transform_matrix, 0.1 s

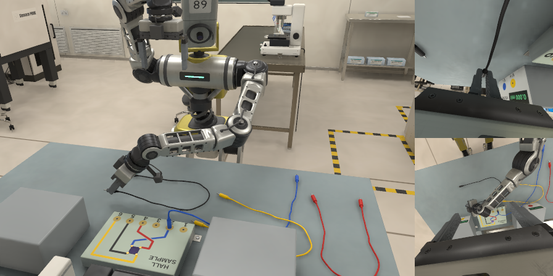R 403 -3 429, 0 0 -100, 0 100 0, 110. L 523 -161 55, 6 -64 -76, 100 -2 10, 10. Base. Camera 1293 347 684, -86 -22 -46, -24 97 -2
right matrix: -1.000 -0.001 0.000 0.403 -0.001 1.000 0.001 -0.003 0.000 0.001 -1.000 0.429; gripper: 0.110
left matrix: 0.076 0.995 0.064 0.523 0.766 -0.017 -0.643 -0.161 -0.639 0.098 -0.763 0.055; gripper: 0.010
base: 0.000 0.000 0.000

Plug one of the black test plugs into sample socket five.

right matrix: -1.000 -0.001 0.000 0.403 -0.001 1.000 0.000 -0.003 0.000 0.000 -1.000 0.429
left matrix: 0.319 0.931 0.176 0.531 0.803 -0.167 -0.572 -0.151 -0.504 0.324 -0.801 0.082; gripper: 0.000
